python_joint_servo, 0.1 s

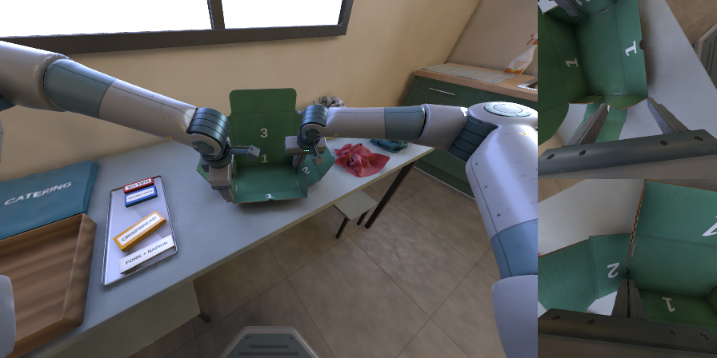R joints 97 31 -100 103 -111 73 -108, 705 -112 57, 45 4 -89, -9 100 0, 2. L joints 117 31 -115 128 -100 72 14, 549 126 94, 37 4 -93, -92 -10 -38, 91. Torso joints 574. Base. Head 0 43. Camera 137 0 505, 73 0 -68, 0 -100 0
right.servo_j([1.691, 0.535, -1.740, 1.805, -1.940, 1.276, -1.884])
right.gripper.move(0.002)
left.servo_j([2.045, 0.536, -2.002, 2.238, -1.750, 1.258, 0.242])
left.gripper.move(0.091)
torso.move(0.574)
base.move(0.000, 0.000, 0.000)
head.move(0.001, 0.749)

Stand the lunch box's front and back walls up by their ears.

right.servo_j([1.683, 0.529, -1.742, 1.786, -1.919, 1.271, -1.907])
right.gripper.move(0.000)
left.servo_j([2.040, 0.534, -2.004, 2.226, -1.751, 1.255, 0.233])
